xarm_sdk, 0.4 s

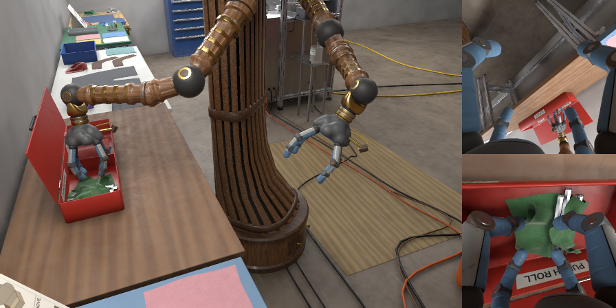R -328 -809 914, 19 -18 -97, 3 -98 19, 69, tips 0 -44 179, 44 0 179, 0 44 179, -44 0 179. L 407 -547 990, -44 -40 -81, 70 -72 -2, 160, tips 0 89 179, 90 0 179, 0 -90 179, -90 0 179. Base. Camera 643 -1505 1599, -41 76 -51, 89 46 -3
right.set_servo_cartesian([-327.6, -809.1, 913.7, 169.1, -10.4, 3.7])
right.set_gripper_position(299)
right.move_thumb(0.0, -44.0, 179.0)
right.move_index(44.0, 0.0, 178.9)
right.move_middle(0.1, 44.4, 178.7)
right.move_ring(-44.1, -0.1, 178.7)
left.set_servo_cartesian([406.6, -546.8, 990.3, -178.3, 36.0, 45.1])
left.set_gripper_position(695)
left.move_thumb(0.0, 89.4, 178.5)
left.move_index(89.6, 0.1, 178.9)
left.move_middle(0.0, -89.9, 178.7)
left.move_ring(-90.1, 0.0, 179.1)
base.move(0.0, 0.0, 0.0)

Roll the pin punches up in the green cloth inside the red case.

right.set_servo_cartesian([-328.6, -809.0, 898.7, 168.8, -10.8, 3.8])
right.set_gripper_position(291)
right.move_thumb(0.0, -43.6, 179.0)
right.move_index(43.0, 0.0, 178.9)
right.move_middle(0.1, 43.4, 178.7)
right.move_ring(-43.2, -0.1, 178.7)
left.set_servo_cartesian([406.3, -546.7, 990.4, -178.4, 36.0, 45.0])
left.set_gripper_position(694)
left.move_thumb(0.0, 89.6, 178.5)
left.move_index(90.2, 0.1, 178.4)
left.move_middle(0.0, -89.4, 178.5)
left.move_ring(-90.2, 0.0, 178.5)
base.move(-0.1, 0.0, 0.0)
